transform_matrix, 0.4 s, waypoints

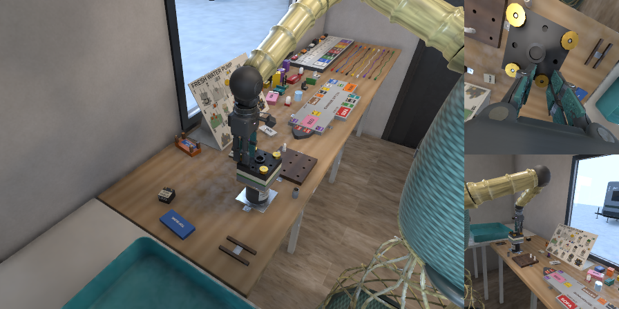R 607 122 194, 0 0 -100, -19 98 0, 31. Base. Camera 193 676 744, 50 -60 -63, -77 -64 0
matrix: -0.983 -0.186 -0.002 0.607 -0.186 0.983 -0.003 0.122 0.003 -0.003 -1.000 0.194; gripper: 0.031
base: 0.000 0.000 0.000

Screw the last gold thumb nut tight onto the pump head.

matrix: -0.983 -0.182 -0.002 0.607 -0.182 0.983 -0.003 0.121 0.003 -0.002 -1.000 0.194; gripper: 0.012
